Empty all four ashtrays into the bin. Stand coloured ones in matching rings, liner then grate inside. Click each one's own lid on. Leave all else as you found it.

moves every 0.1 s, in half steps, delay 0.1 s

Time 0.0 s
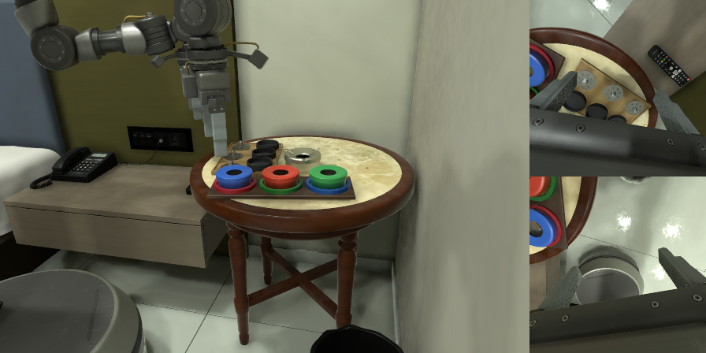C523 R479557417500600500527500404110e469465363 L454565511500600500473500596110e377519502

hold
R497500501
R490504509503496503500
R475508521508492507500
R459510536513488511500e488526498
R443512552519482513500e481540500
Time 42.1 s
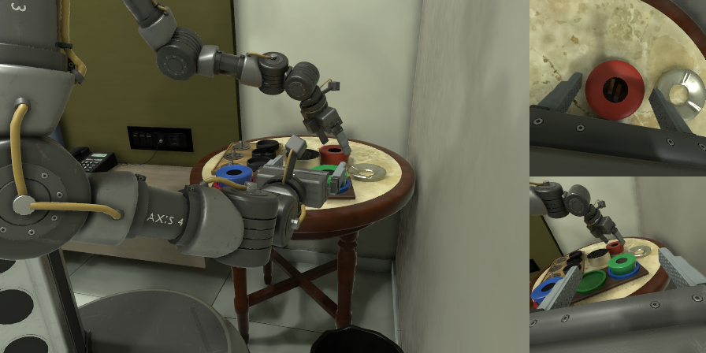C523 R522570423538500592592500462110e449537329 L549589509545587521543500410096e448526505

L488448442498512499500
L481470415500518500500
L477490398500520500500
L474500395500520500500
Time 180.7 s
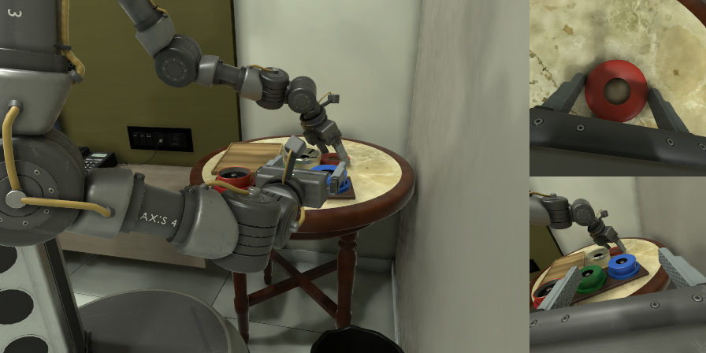C523 R522570423538500592592500462110e445538336 L549600510545587521543500410085e450529495

L498500499500500500490
L498500499500500500490
L500498500500500500490
L500484500e495504496
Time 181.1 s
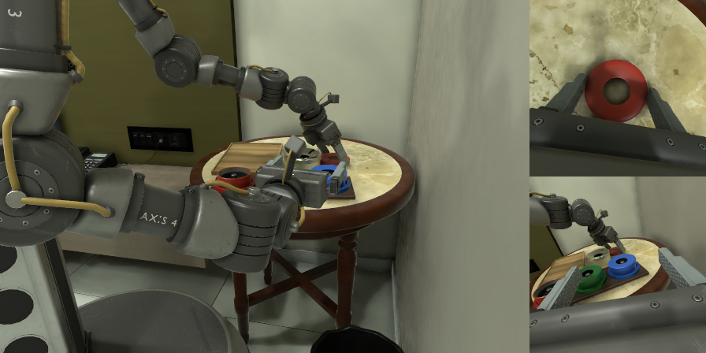C523 R522570423538500592592500462110e445538336 L549600509545587521543500410085e450529495

L500466500
L500440500
L498416499
L483410490
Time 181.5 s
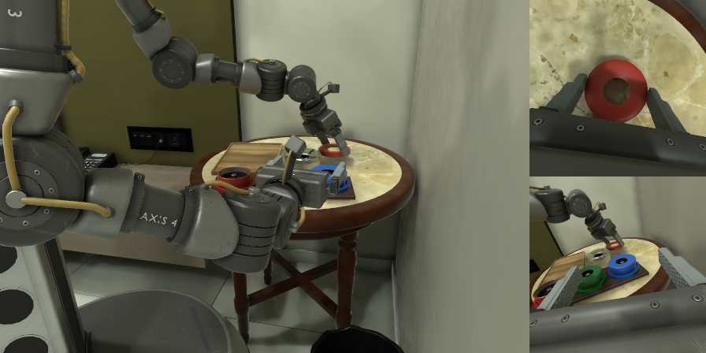C523 R522570423538500592592500462110e445538336 L549588509545587521543500410085e447530497

L463420475e459518495
L437450459500502500500e437526490
L417484446e421528496
L406506441500502500500e412522507
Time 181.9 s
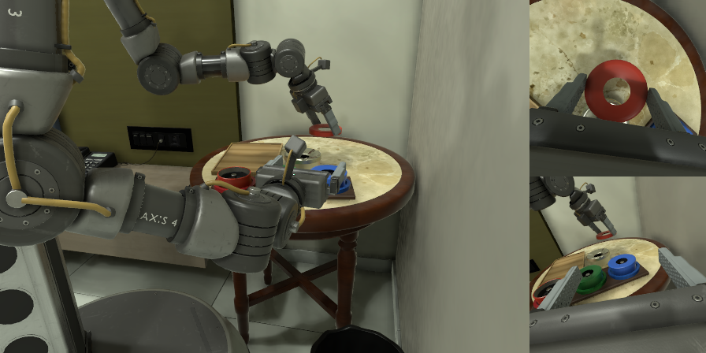C523 R522570423538500592592500462110e446538336 L537577502545587521542500409085e435534496

L403512437500504500500e413514518
L405514438e423504531
L403514437
L405512438499502502500
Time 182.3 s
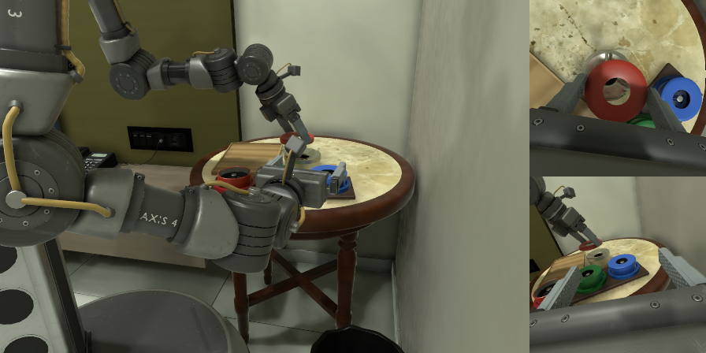C523 R522569423538500592592500462110e445539336 L517579489546586521541500409085e418535503

L407514437499504502500
L419512445500504500500
L431510454
L435510458499502502500
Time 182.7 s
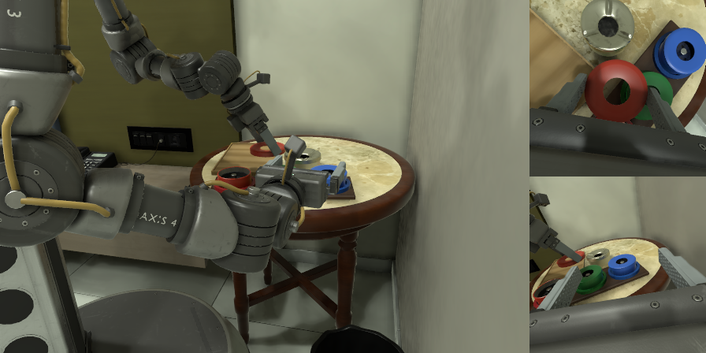C523 R522569423538500592592500462110e445539336 L500581478547586520539500408085e421526522

L434510456
L434508457499502502500
L440508467e601444518
L453506473e572464501
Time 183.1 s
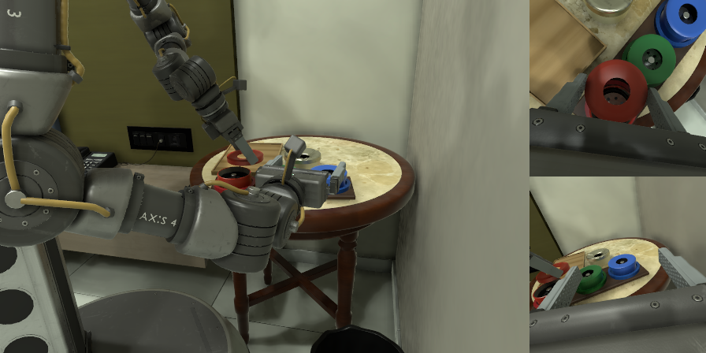C523 R522569423538500592592500462110e445539336 L488582470546587518538500407085e438516529

L469504482
hold
L496502498500502500500
hold
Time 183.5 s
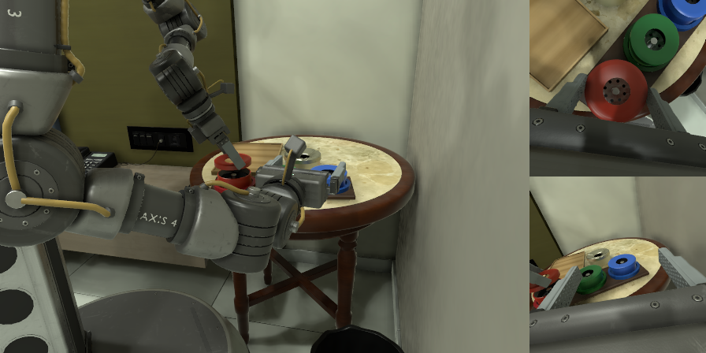C523 R522569423538500592592500462110e445538336 L483583467546587518537500407085e448511529

hold
L502512501
L502524501
L500530500
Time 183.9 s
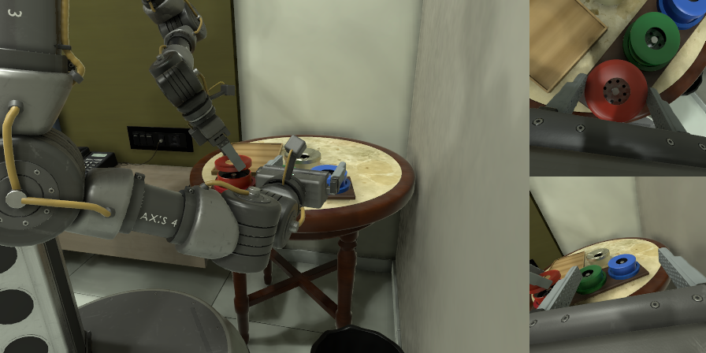C523 R522570423538500592592500462110e445538336 L483586467546587518537500407085e448512528

L501528498
L500522500
L500514500500500500511
hold
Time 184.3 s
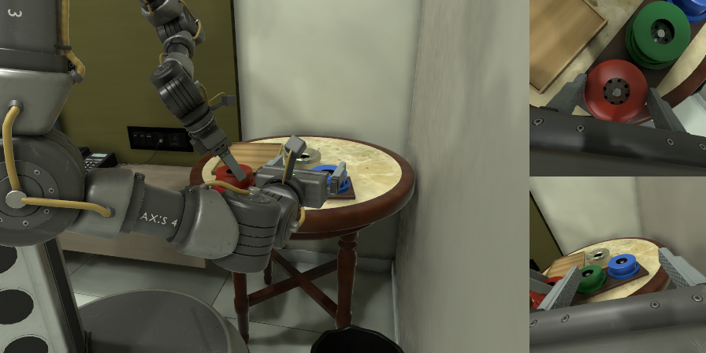C523 R522570423538500592592500462110e445538336 L483590467546587518537500407085e447513527

hold
hold
hold
L501488503
L501478503
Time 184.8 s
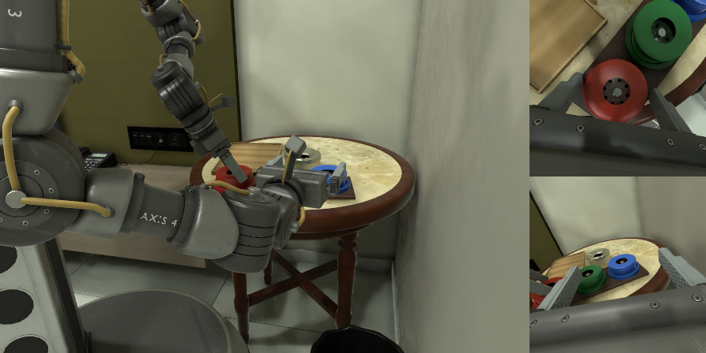C523 R522570423538500592592500462110e445538336 L483591467546587518537500407096e447513527

L502472501
L503476499500500500460
L504484502500500500460
L502492501500500500461
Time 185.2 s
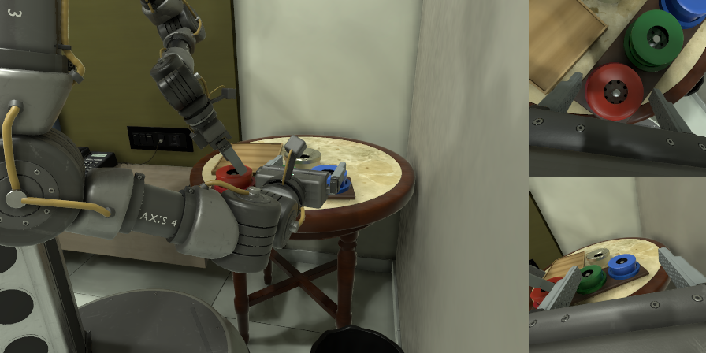C523 R522570423538500592592500462110e445538336 L483585467546587518537500407083e447512529

hold
hold
hold
hold
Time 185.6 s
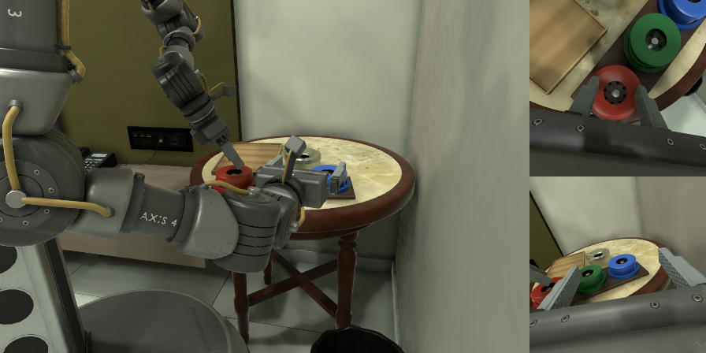C523 R522570423538500592592500462110e445538336 L484585467546587518537500407052e447511529

hold
L500510500
L501520498
L501524498
L500520500
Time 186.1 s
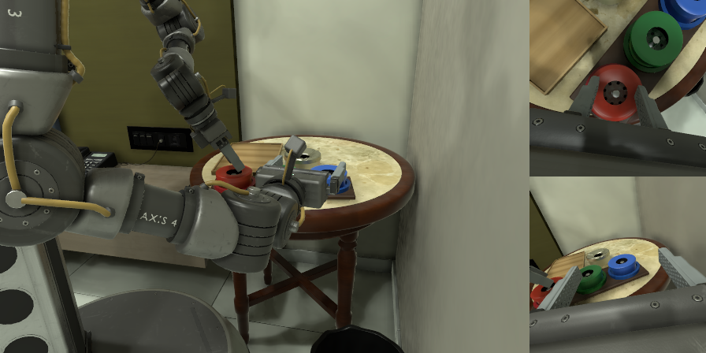C523 R522570423538500592592500462110e445538336 L484587467546587518537500407052e446513528

L500518500
L500522500
L502526501
L502530501
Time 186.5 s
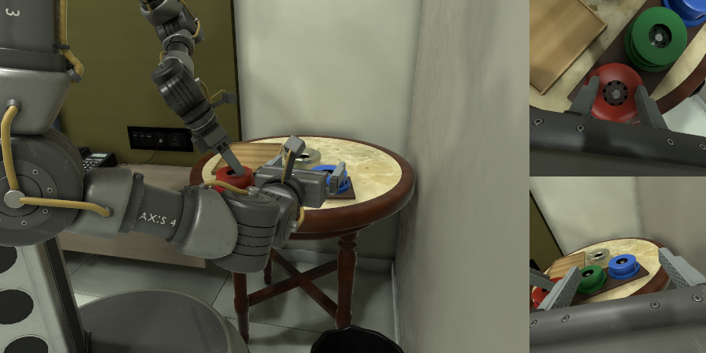C523 R522569423538499592592500462110e446538336 L484589467547586519537500407052e447513527

hold
hold
L499522502
L499512502
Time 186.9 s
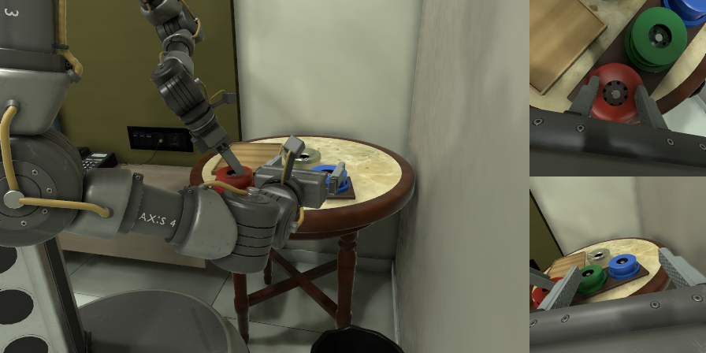C523 R522569423538499592592500462110e446538336 L484589467547586519537500407052e447512527

L500498500
L498486499
L497478501
L499478502
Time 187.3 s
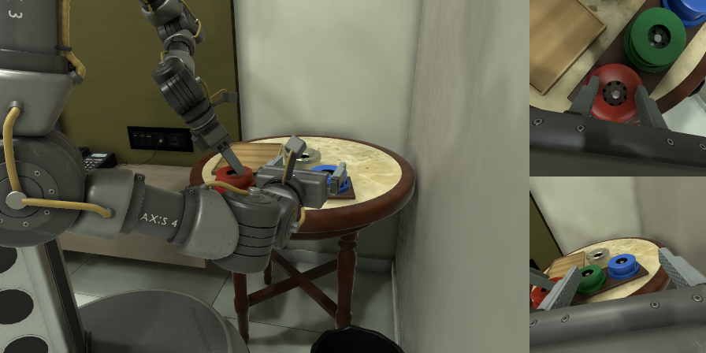C523 R522570423538500592592500462110e445539336 L484587467546587518537500407052e447512528

L500486500
hold
hold
hold
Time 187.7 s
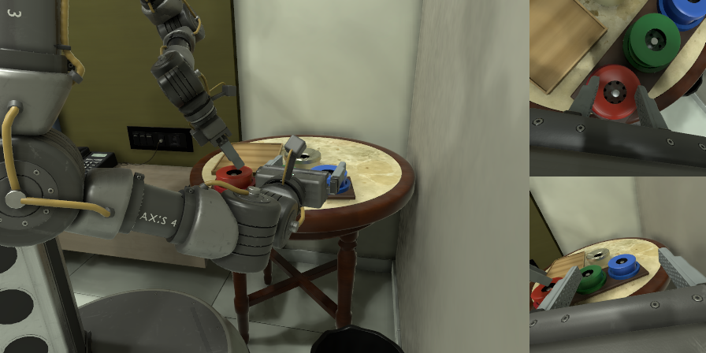C523 R522569423538500592592500462110e445538336 L483584467546587518537500407052e447511529

L496492498500500500540
L493480497500500500540
L487460494500500500540e531478503
L482444492502500501540e531476505
L475426491502500501540e521478507
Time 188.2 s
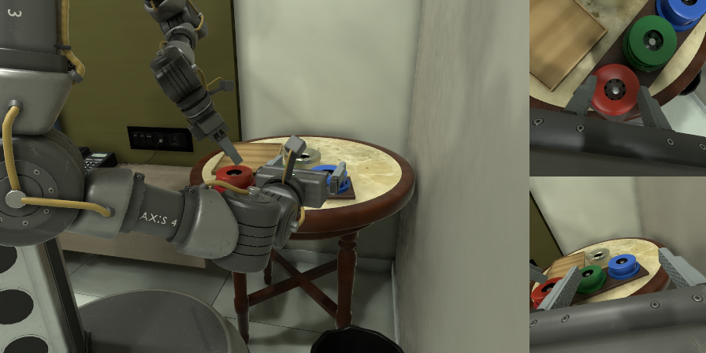C523 R522569423538500592592500462110e445538336 L481578467546587518537500407073e452507530

L472420490500500500530
L474422491
L478436490
L485454494
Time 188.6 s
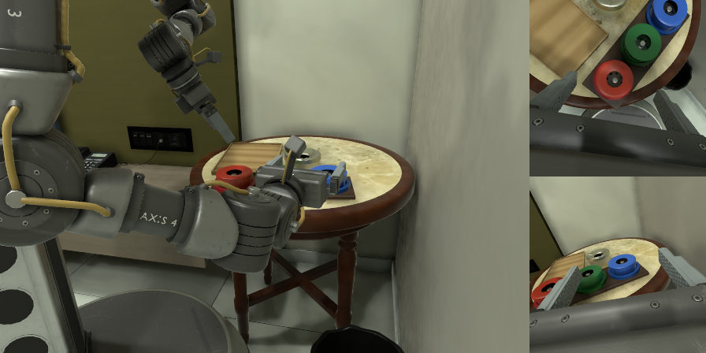C523 R522569423538500592592500462110e445538336 L476562465546587518537500407110e455504531

L491470496
hold
L498496499
hold
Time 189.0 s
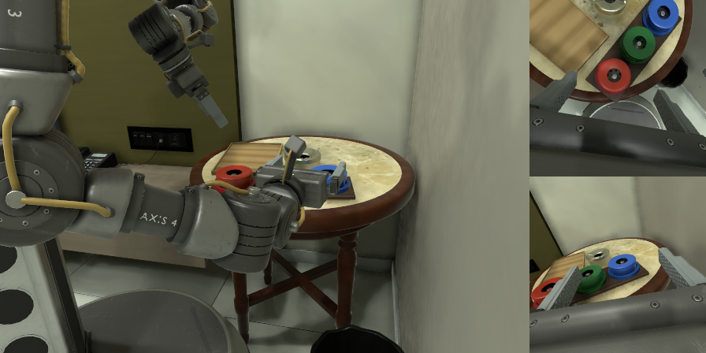C523 R522569423538500592592500462110e445538336 L474557464546587518537500407110e456504530

hold
hold
hold
hold
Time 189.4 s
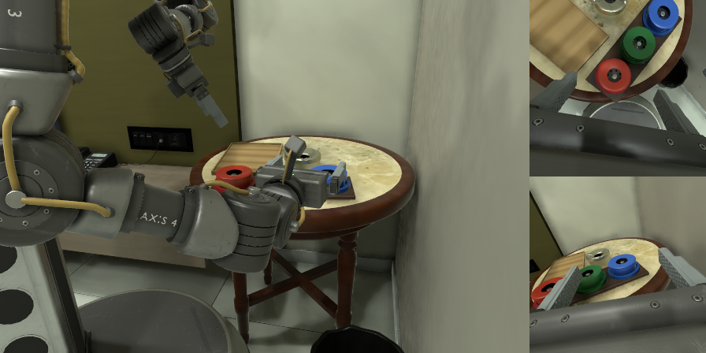C523 R522569423538500592592500462110e445538336 L474557464546587518537500407110e456504530

hold
hold
hold
hold
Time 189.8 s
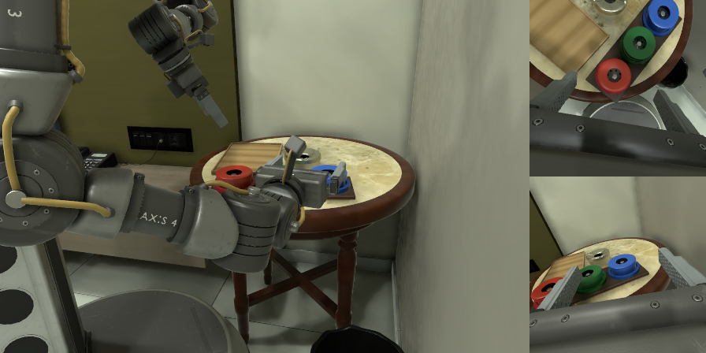C523 R522569423538500592592500462110e445538336 L474557464546587518537500407110e456504530

done
